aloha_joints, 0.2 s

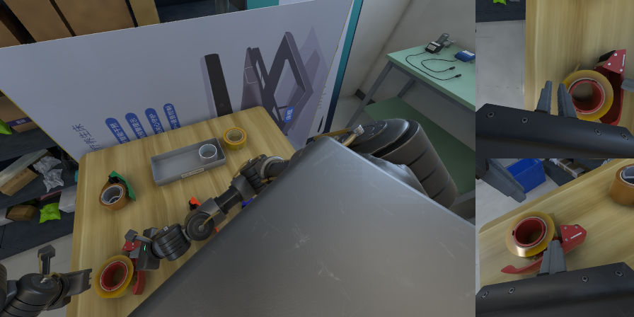R joints 33 12 -90 99 7 -50 -135, 405 124 73, 49 60 -63, 77 -63 0, 0. L joints 80 38 -121 120 -54 -44 -49, 443 256 105, 34 0 -94, -51 -84 -18, 12. Torso joints 812. Base. Camera 101 -50 757, 42 -39 -82, -69 -73 0
[1.395, 0.670, -2.105, 2.093, -0.945, -0.768, -0.858, 0.11, 0.573, 0.207, -1.579, 1.730, 0.114, -0.877, -2.361, 0.00, 0.812, 0.000, 0.000, 0.000]

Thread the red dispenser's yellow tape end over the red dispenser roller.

[1.395, 0.671, -2.104, 2.088, -0.942, -0.763, -0.864, 0.11, 0.568, 0.207, -1.586, 1.703, 0.114, -0.856, -2.360, 0.00, 0.811, 0.000, 0.000, 0.000]
